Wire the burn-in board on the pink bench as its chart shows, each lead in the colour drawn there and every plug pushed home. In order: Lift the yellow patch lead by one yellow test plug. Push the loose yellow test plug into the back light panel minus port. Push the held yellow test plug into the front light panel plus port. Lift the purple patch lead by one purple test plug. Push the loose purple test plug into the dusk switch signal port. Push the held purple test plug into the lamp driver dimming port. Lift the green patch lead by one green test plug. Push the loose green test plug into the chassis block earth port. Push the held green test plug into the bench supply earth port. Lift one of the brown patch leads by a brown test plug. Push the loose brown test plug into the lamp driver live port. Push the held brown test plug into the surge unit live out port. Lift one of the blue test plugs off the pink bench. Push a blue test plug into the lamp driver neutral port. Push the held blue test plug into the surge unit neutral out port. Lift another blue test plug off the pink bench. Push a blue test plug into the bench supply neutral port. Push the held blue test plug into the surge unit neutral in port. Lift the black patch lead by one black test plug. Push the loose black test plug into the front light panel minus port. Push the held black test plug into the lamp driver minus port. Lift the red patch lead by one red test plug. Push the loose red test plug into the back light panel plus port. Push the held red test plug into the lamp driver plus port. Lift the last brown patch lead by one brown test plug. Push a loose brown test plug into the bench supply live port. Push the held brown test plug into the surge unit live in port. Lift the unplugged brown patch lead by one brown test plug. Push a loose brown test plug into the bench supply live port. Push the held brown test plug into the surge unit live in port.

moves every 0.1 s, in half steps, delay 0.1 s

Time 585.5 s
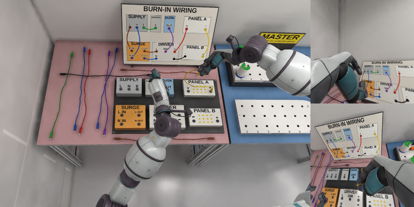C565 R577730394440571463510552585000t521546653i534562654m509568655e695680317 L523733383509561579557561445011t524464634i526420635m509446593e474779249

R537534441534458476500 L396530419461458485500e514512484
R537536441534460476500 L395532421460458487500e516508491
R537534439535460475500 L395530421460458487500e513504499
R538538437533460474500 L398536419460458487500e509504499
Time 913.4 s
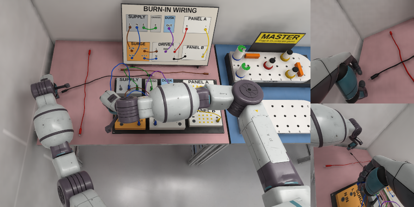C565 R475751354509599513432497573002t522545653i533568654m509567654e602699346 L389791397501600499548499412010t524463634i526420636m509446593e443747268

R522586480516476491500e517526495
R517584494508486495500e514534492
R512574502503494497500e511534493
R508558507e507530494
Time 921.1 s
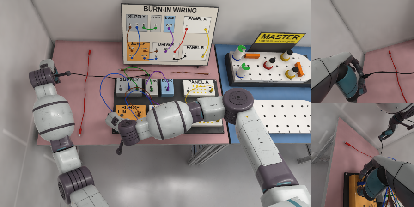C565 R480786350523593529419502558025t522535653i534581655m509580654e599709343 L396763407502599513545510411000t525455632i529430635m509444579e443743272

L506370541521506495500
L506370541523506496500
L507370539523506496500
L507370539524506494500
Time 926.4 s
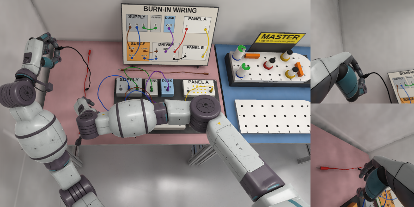C565 R446768363529588537430493571033t522531653i534584655m509585654e563708333 L422690392535565567523563426000t525455633i527431635m509444579e444752264

R422538590519516535500e441526457
R442540600519516535500e451528459
R466544603517516534500e465532463 Lt501491497
R489552592514512526500e476532472
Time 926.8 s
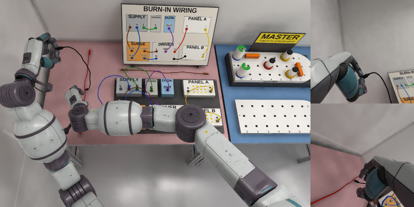C565 R430775380516589544443472577033t522531653i534584655m509585654e550713324 L422690392535565567524563426000t525455633i527431635m509444579e444752264

R500556575510506519500e484530475
R504552557507502511500
R509548544
R512546530 L501502498
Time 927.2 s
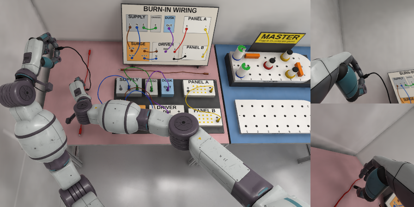C565 R429786397507587548452461579033t522531653i534584655m509585654e545718318 L422690392535565567524563426000t525456633i527431635m509444579e444752264

R511538523
R507520515
R502508507
hold
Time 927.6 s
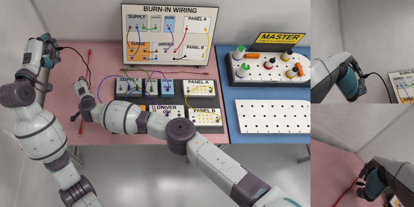C565 R431793401507587549452460578033t522531653i534584655m509585654e543721315 L422690392535565567524563426000t525456633i527431635m509444579e444752264

hold
hold
hold
hold
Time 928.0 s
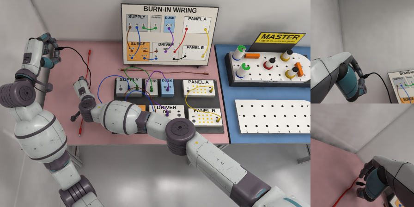C565 R431793402506587549452459578033t522531653i534584655m509585654e543721314 L422690392535565567524563426000t525456633i527431635m509444579e444752264

R498500499
hold
hold
hold
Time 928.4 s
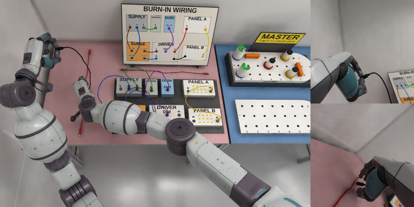C565 R430793402506587549452459578033t522531653i534584655m509585654e543721314 L422690392535565567524563426000t525456633i527431635m509444579e444752264

R501502496
R501504492t500501501i500498500m500499501
Rt500504500i500494500m500496500
R501502498t500505500m500495500
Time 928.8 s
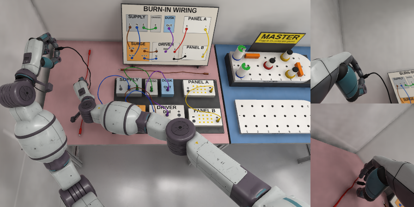C565 R430794400506587549452459578032t522532653i534583655m509585655e543722314 L422690392535565567524563426000t525456633i527431635m509444579e444752264

R502500501t500505500i500494500m500495500
Ri500494500m500495500
Rt500504500i500494500m500495500
Rt499504500i500494500m500495500
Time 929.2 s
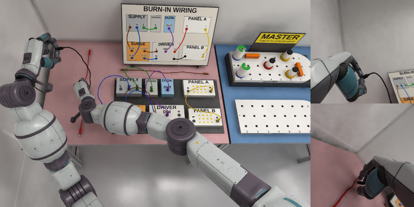C565 R430794400506587549452459578019t522537653i534575655m509578655e544722315 L422690392535565567524563426000t525456633i527431635m509444579e444752264

Rt499504500i500494500m500495500
Rt500504500i500494500m500495500
Rt500505500i500494500m500495500
Rt500505500m500495500
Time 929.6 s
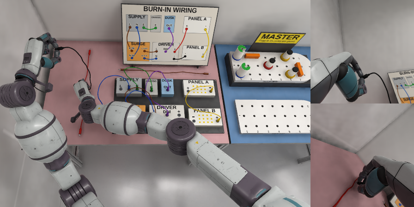C565 R431794400506587549452459578007t521542653i534568655m509571655e544722315 L422690392535565567524563426000t525456633i527431635m509444579e444752264

Rt500501500m500499500
Rt500504499i499498499m500498499
Rt501507497i499497498m500497497
Rt501510497i499496498m500495497
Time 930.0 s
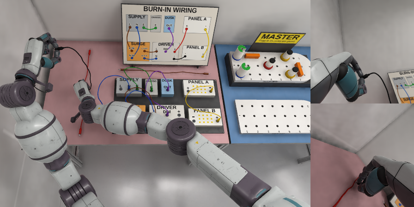C565 R431794400506587549452459578003t521544653i533565655m509570655e544722315 L422690392535565567524563426000t525456633i527431635m509444579e444752264

hold
Rm499494498
hold
hold
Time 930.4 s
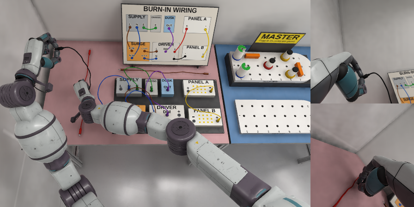C565 R431794400506587549452459578000t522546653i533563654m509570655e544722315 L422690392535565567524563426000t525456633i527431635m509444579e444752264

hold
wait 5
Rt499508498i500499500m500493497
R500494500 L502496501
R500476500 L506486502
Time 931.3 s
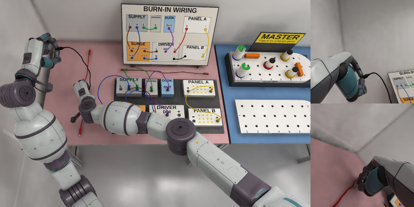C565 R431794400506587549452459578000t522546653i533563654m509570655e544722315 L422690392535565567524563426000t525456633i527431635m509444579e444752264

R500450500497498497500 L513474500503498499500
R503418499496494492500e527454542 L523468500
R508394496495492490500e536440552 L526474499502498501500
R519374494493492489500e549432559 L518484498502498501500t501491496i503512492
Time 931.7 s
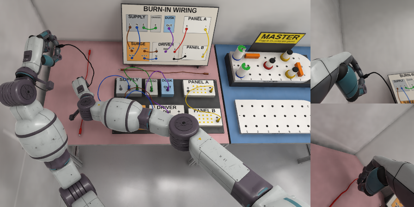C565 R431785400507587548450461578000t522546653i533562654m509570655e547718320 L425686392535564568525564427000t525456633i527431635m509444579e445751265

R529368490492492488500e557432559
R542368486492492488500e564432558 L500500500
R552374481492492488500e567432555 L506498500
R559376479492490488500t498508497e569432549 L527494495503500499500
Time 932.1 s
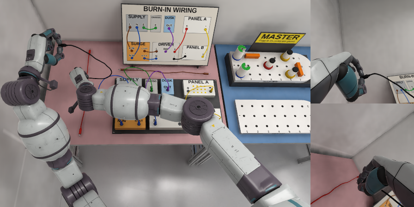C565 R436759398511588546443468576000t522546653i533563654m509570655e558704332 L427684392534564569525565428000t524456633i530431635m509444579e445752266

R567382474492490486500e571434543 L548496490504498500500
R582394469490492486500e579440540 L558500487
R596412461490492486500e589448537 L561502486504498501500
R609440453490492486500e601462533 L561504484504498500500
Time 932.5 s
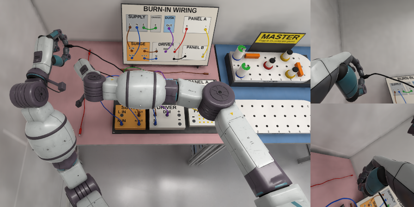C565 R450735393515589543436476573000t522546653i533562654m509570655e574691341 L434684390534562571526566430000t524455633i530431635m509444579e449755265

R619466448490490486500e609476529 L562506487504498500500
R625488446490492486500i500501500e611488524 L561504486504498500500
R627500445490492486500e609494517 L562504487504498500500
R626506442490492486500e607496510 L561502486504498500500
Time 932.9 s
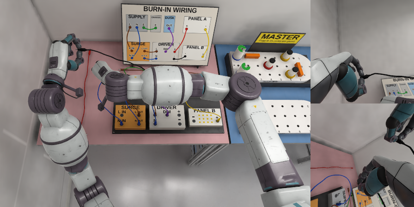C565 R473726382520590540429485569000t522546653i533563654m509570655e596686347 L447685387533560573527568432000t524455633i530431635m509444579e457762264

R626506442490492486500e607494504 L561504486504498501500
R627508440490494486500e607494499 L561506484502498501500
R626510442490494486500e606494495 L561504484503498499500e535524492
R626510442492492486500e606494490 L559504485504498500500e508518477
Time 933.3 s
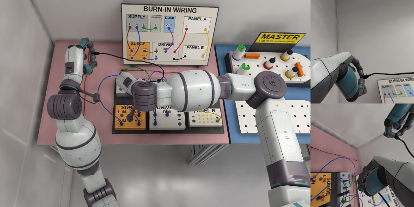C565 R499727370525590537424494565000t522546653i533563654m509570655e619685348 L459685384531558575528570435000t524455633i530431635m509444579e465767263

R626510442490492486500e606494484 L561504486504498500500e505518476
R624508441490494486500e606492479 L559506485504498500500t503491497e517518483
R624508441490494486500t497507497i500499500m499492496e606492473 L561504486504498500500e509516482
R626510442492492486500e608492467 L562504487504498500500e501514479
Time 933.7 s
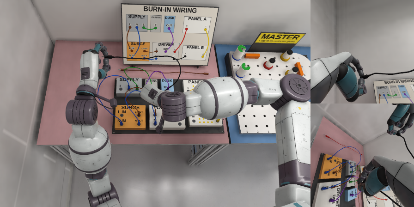C565 R524729358530589534420504560000t522546653i533563654m509570655e642684345 L471686381530555578530572437000t524456633i530431635m509444579e468771259

R625514444492492486500e608494461 L561506486504498501500e505514481
R618528448492494488500e606502456 L561510486504498500500e501514479
R609548453492496488500e599514451 L561512486504498500500e510516480
R592574464493496491500e586528451 L558518487504498500500e510516478
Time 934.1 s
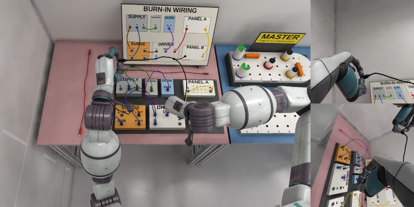C565 R549731347535588533418512555000t521546652i533562654m509570654e664683337 L484687378529553580531574440000t525456633i530431635m509444579e469774255

R573592476e572538454 L558518487504498500500e506514477
R554606486497500497500e553546460 L557524489504498500500e513518475
R541612494e540550466 L555526489504498500500e510518474
R531610503e533548469 L553530490504498500500e512518473
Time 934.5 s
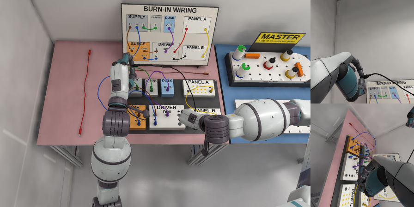C565 R565749341538587531417517553000t521546652i533562654m509570654e679690328 L496691376527550582532576443000t525456633i530431635m509444579e471777250

R527602512e530542471 L550534491504498500500e517520470
R526584527e527530474 L550536493504498500500e512518468
R525566543e524518477 L550540493504498500500e519520466
R518548554e517508483 L548542492504498500500e518518464
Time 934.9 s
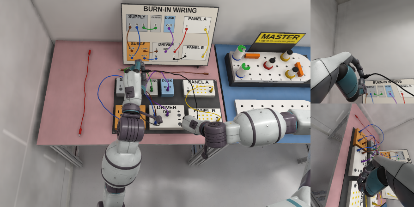C565 R571769343539587530418519554000t521546652i533562654m509570654e685699322 L506697374526548584534577446000t525456633i530431635m509444579e474781244

R516536555e512502490 L545548493504498500500t503490496e514518462
R511522551 L540546496506498502500e518520464
R507516539 L538552495504498501500e514518462
R503506520 L538552495504498500500e513516464
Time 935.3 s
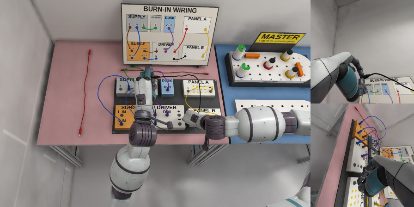C565 R575777354539587530418519553000t521546652i533562654m509570654e687700320 L515706373524545586534579449000t525456633i530431635m509444579e478785237

L536548494504498500500e504510465
L536552494504498500500e513514464
L536546496504498500500e525514467
L533546497503498499500e521512472
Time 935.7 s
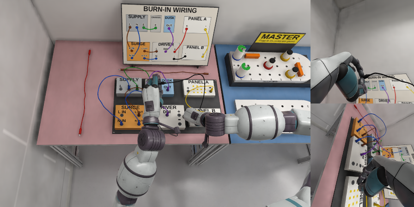C565 R575778356539587530417518553000t521546652i533562654m509570654e688700320 L522716372523542588535581453000t525456633i530431635m509444579e480788230

L524532498e504506482
L513518499e495502492
L503506499e496500499
Le497498501
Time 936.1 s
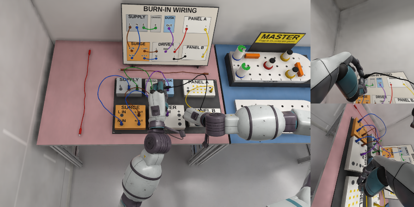C565 R576778356539587530417518553000t521546652i533562654m509570654e688700320 L528723371522541589536581454000t525456633i530431635m509444579e483790226

L500500500500500500500
L500500500
hold
hold
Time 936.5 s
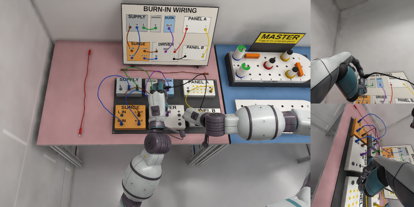C565 R575778356539587531417518553000t521546652i533562654m509570654e688700320 L527723371522540589536581454000t525456633i531431635m509444579e483789226

hold
hold
Lt504490496
hold
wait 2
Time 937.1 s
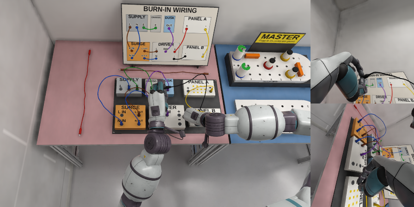C565 R575778356539587530417518553000t521546652i533562654m509570654e688700320 L527723371522541589536581454000t526456633i531431635m509444579e483790226

hold
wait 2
R499512497
R500522496
R500526496498500499500 L497500501
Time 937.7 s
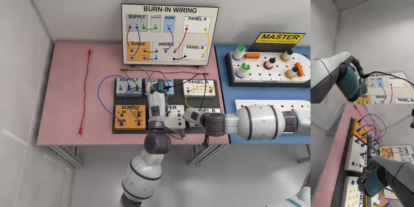C565 R575779356539587531417518553000t521546652i533562654m509570654e688700320 L527723371522540589536581454000t527456633i531431635m509444579e483789226

R499518502
R500514506
R502510507
R501510503
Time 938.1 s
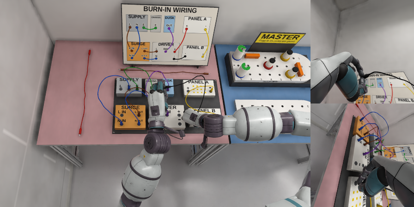C565 R575783356539587530417519553000t521546652i533562654m509570654e687702320 L527723371522541589536581454000t527456633i531431635m509444579e483789226

R500510500
R500508500
hold
hold
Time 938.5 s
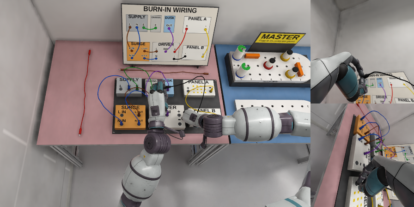C565 R575785357539587530417519553000t521545652i533562654m509570654e687703320 L527723371522541589536581454000t527456633i531431635m509444579e483789226

R500506500
R500510500
R503510499
R502506501
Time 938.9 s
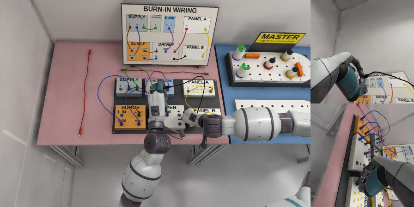C565 R575785357539587530417519553000t520545652i533562654m509570654e686703320 L527723371522541589536581454000t527456633i531431635m509444579e483789226

hold
hold
hold
R502492501
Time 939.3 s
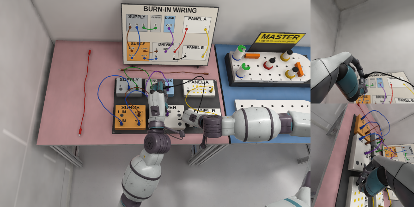C565 R575786357539587530417519553000t520545652i533562654m509569654e687704320 L527723371522541589536581454000t527456633i531431635m509444579e483789226

R503480499
R500472500
R500472500 L501498498
R499486497
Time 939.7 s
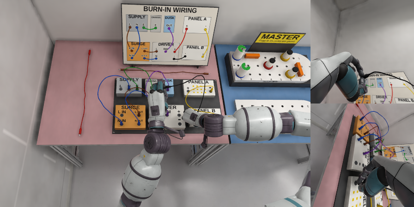C565 R575783357539587530417519553000t521545652i533562654m509570654e687702320 L527723371522540589536581454000t527456633i531431635m509444579e483789226

R500494500
hold
hold
hold
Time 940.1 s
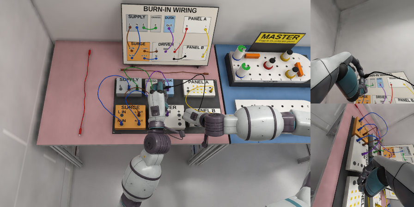C565 R575781357539587530417519553000t521545652i533562654m509570654e688701320 L527723371522541589536581454000t527456633i531431635m509444579e483789226

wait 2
R500508496501500503500
R498514493503500503500
R500516496
R500512504
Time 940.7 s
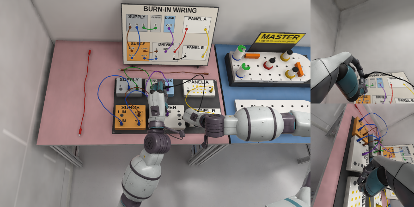C565 R575782356538587530417517553000t521545652i533562654m509570654e688702319 L527723371522541589536581454000t527456633i531431635m509444579e483789226

R500514504e497498503
R499514502
hold
R501504498
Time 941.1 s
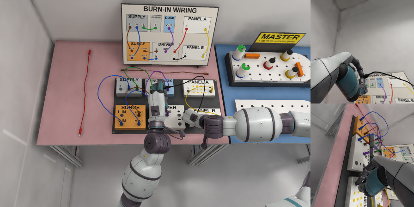C565 R575785357538587531417517553000t520545652i533562654m509570654e687703319 L527723371522541589536581454000t527456633i531431635m509444579e483789226

hold
Rt501508498i499497499m500493497
hold
Rt500511497m500492496
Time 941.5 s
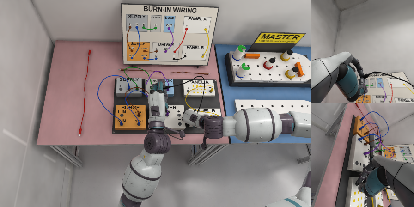C565 R575785356538587531417517553000t521545652i533562654m509569654e687703319 L527723371522541589536581454000t527456633i531431635m509444579e483789226

R502510501t501519494i499494498m499488494
R501516503t501523492i498492497m498486493
R501522503
R503524503m499485493
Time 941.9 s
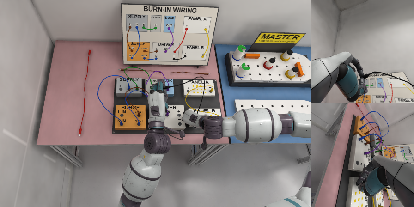C565 R575786356538587531417517553000t521546652i533559653m509569654e687704319 L527723371522541589536581454000t527456633i531431635m509444579e483789226

R503528503i498494497m500486493
R503524503
R505520504
R507520505t504523491m500489495
